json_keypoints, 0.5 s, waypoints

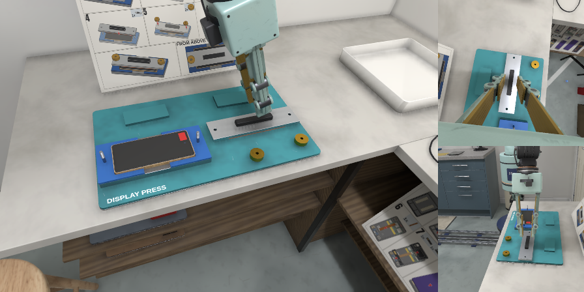R 1219 224 86, 32 0 -95, 0 -100 0, 36. Base. Camera 969 -193 461, 25 62 -74, 94 -33 5
{"arm": {"points": [1179.9, 224.2, 199.4, 1218.7, 252.3, 85.9, 1218.8, 196.3, 85.9]}, "base": [0.0, 0.0, 0.000]}

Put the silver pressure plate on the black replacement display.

{"arm": {"points": [1180.4, 223.7, 163.9, 1217.6, 252.0, 49.9, 1217.7, 196.0, 49.8]}, "base": [0.0, -0.1, 0.000]}
